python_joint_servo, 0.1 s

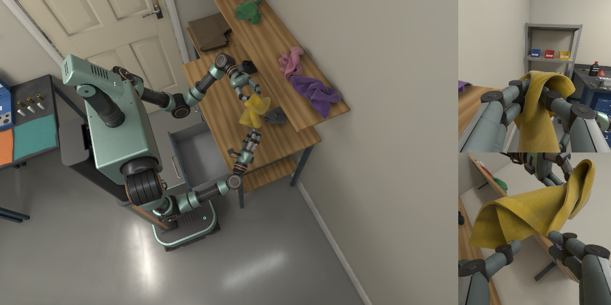R joints -8 -3 106 104 -46 -64, 532 -64 1121, 66 68 31, 20 -56 81, 38, tips 0 -28 146, 12 27 147, -12 27 146. L joints 31 -1 99 81 -84 41, 566 4 1268, 18 -98 -3, -98 -18 0, 1, tips 0 12 146, 12 -8 148, -12 -5 148. Torso joints 807. Base. Camera 274 -607 2148, 11 43 -90, 93 -36 -6
right.servo_j([-0.131, -0.053, 1.844, 1.815, -0.808, -1.117])
right.gripper.move(0.038)
right.move_thumb(0.000, -0.028, 0.146)
right.move_index(0.012, 0.027, 0.147)
right.move_middle(-0.012, 0.027, 0.146)
left.servo_j([0.543, -0.010, 1.726, 1.422, -1.458, 0.708])
left.gripper.move(0.001)
left.move_thumb(0.000, 0.012, 0.146)
left.move_index(0.012, -0.008, 0.148)
left.move_middle(-0.012, -0.005, 0.148)
torso.move(0.807)
base.move(0.000, 0.000, 0.000)

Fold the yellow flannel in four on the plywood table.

right.servo_j([-0.120, -0.086, 1.855, 1.759, -0.813, -1.083])
right.move_thumb(0.000, -0.028, 0.145)
right.move_index(0.012, 0.026, 0.147)
left.gripper.move(0.000)
left.move_thumb(0.000, -0.014, 0.132)
left.move_index(0.012, 0.013, 0.137)
left.move_middle(-0.012, 0.016, 0.136)
